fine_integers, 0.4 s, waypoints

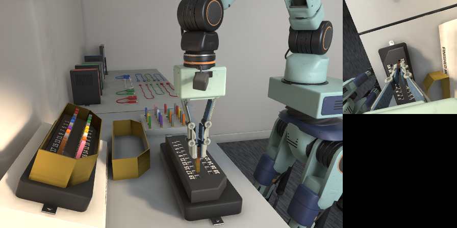R 505 288 135, 0 0 -100, 100 -1 0, 7. Base. Camera 675 810 394, -20 -93 -31, -98 21 -1
50480,28758,13458,-22283,-22100,25,670,0,0,0

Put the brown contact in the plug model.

50439,28878,13071,-22351,-22069,-31,0,-5,-2,0
